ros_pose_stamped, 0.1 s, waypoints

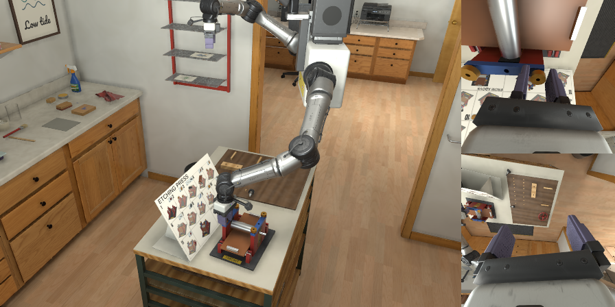R 544 -87 699, 0 0 -100, 0 -100 0, 94. L 425 598 157, 0 1 -100, 48 88 1, 31. Base. Camera 345 1841 1195, 4 -86 -50, -100 -5 1
right_pose: {position: {x: 0.5441, y: -0.0867, z: 0.6993}, orientation: {x: -1.000, y: 0.000, z: 0.000, w: 0.000}}
right_gripper: {position: 0.0940}
left_pose: {position: {x: 0.4249, y: 0.5982, z: 0.1572}, orientation: {x: 0.250, y: 0.968, z: 0.005, w: 0.001}}
left_gripper: {position: 0.0310}
base: {forward: 0.0000, left: 0.0000, turn_left: 0.000}

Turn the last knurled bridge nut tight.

right_pose: {position: {x: 0.5441, y: -0.0864, z: 0.6983}, orientation: {x: -1.000, y: 0.000, z: 0.000, w: 0.000}}
left_pose: {position: {x: 0.4254, y: 0.5981, z: 0.1571}, orientation: {x: 0.245, y: 0.970, z: 0.005, w: 0.001}}
left_gripper: {position: 0.0000}
base: {forward: 0.0001, left: 0.0001, turn_left: 0.000}
